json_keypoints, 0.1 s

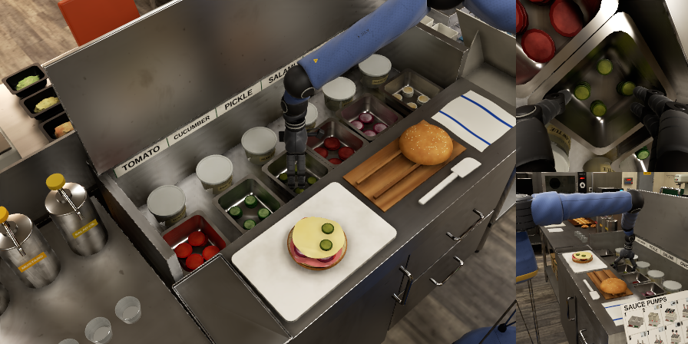R 899 -42 55, -6 9 -99, -49 86 11, 105, tips 0 -65 177, 15 63 178, -15 63 178. Base. Camera 341 898 1369, 39 -51 -77, -84 -53 -7
{"arm": {"points": [905.6, -53.6, 174.6, 929.4, -96.3, 48.3, 867.7, 11.8, 62.3], "thumb": [0.0, -64.9, 176.8], "index": [15.2, 62.9, 178.1], "middle": [-15.2, 62.9, 178.4]}, "base": [0.0, 0.0, 0.000]}

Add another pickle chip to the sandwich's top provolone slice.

{"arm": {"points": [906.5, -55.1, 161.9, 930.5, -98.3, 35.7, 868.7, 10.5, 49.5], "thumb": [0.0, -65.2, 176.8], "index": [15.2, 62.5, 178.1], "middle": [-15.2, 62.4, 178.3]}}
